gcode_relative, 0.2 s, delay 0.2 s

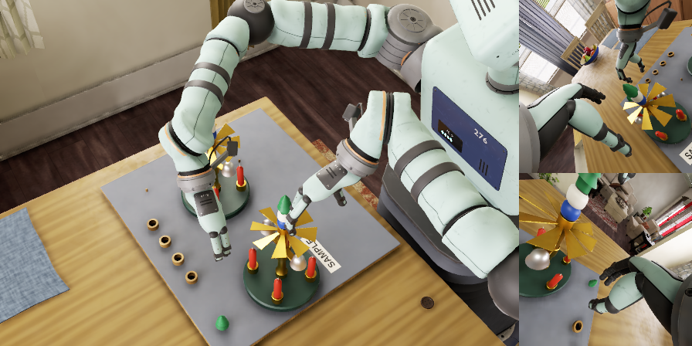R 602 -86 158, -1 1 -100, 20 98 0, 37, tips 12 14 105, 20 64 106, 5 64 106. L 467 16 273, 0 0 -100, -100 0 0, 81, tips 13 10 103, 18 -89 104, 3 -90 105. Camera 826 469 1049, -32 -56 -76, -87 49 0

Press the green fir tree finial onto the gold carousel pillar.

T1 G91 G1 X14.9 Y30.2 Z-29.1 A-0.4 B0.0 C4.3 S36.5
T2 G91 G1 X0.2 Y0.4 Z-0.2
